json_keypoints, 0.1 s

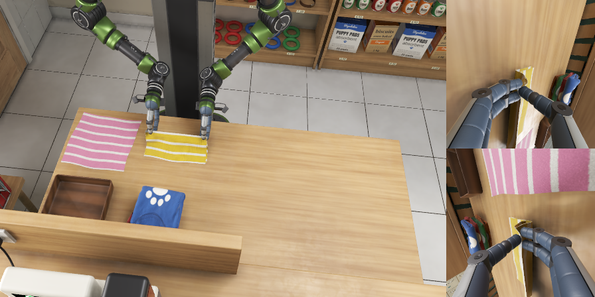R 348 -72 50, 71 0 -70, -70 1 -71, 0, tips 0 -7 142, 12 8 144, -12 8 145. L 349 139 49, 71 -1 -70, 70 -1 71, 0, tips 0 5 142, 12 -6 145, -12 -7 144. Base. Camera 1273 261 1356, -56 -3 -83, -10 99 4
{"right": {"points": [262.6, -71.1, 134.3, 355.1, -71.7, 57.1, 341.0, -71.5, 42.9], "thumb": [0.0, -7.3, 142.5], "index": [11.5, 8.2, 144.4], "middle": [-11.5, 8.1, 144.9]}, "left": {"points": [263.4, 139.5, 133.6, 355.9, 138.8, 56.5, 341.9, 139.0, 42.2], "thumb": [0.0, 5.3, 141.7], "index": [11.5, -5.9, 144.6], "middle": [-11.5, -6.8, 144.2]}, "base": [0.0, 0.0, 0.000]}

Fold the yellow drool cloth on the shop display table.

{"right": {"points": [254.2, -71.5, 121.6, 345.1, -72.4, 42.6, 330.8, -72.2, 28.6], "thumb": [0.0, 6.4, 135.5], "index": [11.5, -3.1, 139.4], "middle": [-11.5, -3.9, 139.5]}, "left": {"points": [254.4, 139.8, 120.7, 345.4, 139.0, 41.9, 331.1, 139.1, 27.9], "thumb": [0.0, -7.5, 135.0], "index": [11.5, 4.6, 140.1], "middle": [-11.5, 3.8, 139.2]}, "base": [-0.1, -0.1, 0.000]}
